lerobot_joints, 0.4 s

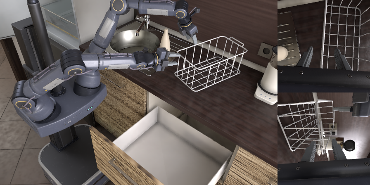R joints -46 66 18 60 -1 0 61, 465 446 578, 35 90 -25, 8 24 97, 38. L joints 49 17 22 63 -42 71 45, 424 642 593, 13 43 -89, 96 -29 0, 52. Torso joints 447. Camera 1069 -481 1318, -51 54 -67, 73 68 0
{"right_j1.pos": -46.3, "right_j2.pos": 66.2, "right_j3.pos": 18.2, "right_j4.pos": 59.5, "right_j5.pos": -1.0, "right_j6.pos": 0.1, "right_j7.pos": 61.4, "right_grip.pos": 35, "left_j1.pos": 48.6, "left_j2.pos": 17.1, "left_j3.pos": 21.6, "left_j4.pos": 62.6, "left_j5.pos": -42.4, "left_j6.pos": 71.5, "left_j7.pos": 44.7, "left_grip.pos": 48, "t1.pos": 446.8}

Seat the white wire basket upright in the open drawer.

{"right_j1.pos": -49.0, "right_j2.pos": 74.9, "right_j3.pos": 17.7, "right_j4.pos": 45.3, "right_j5.pos": -1.0, "right_j6.pos": 5.7, "right_j7.pos": 60.7, "right_grip.pos": 26, "left_j1.pos": 50.3, "left_j2.pos": 20.8, "left_j3.pos": 19.8, "left_j4.pos": 64.4, "left_j5.pos": -42.6, "left_j6.pos": 65.2, "left_j7.pos": 45.2, "left_grip.pos": 33, "t1.pos": 446.9}
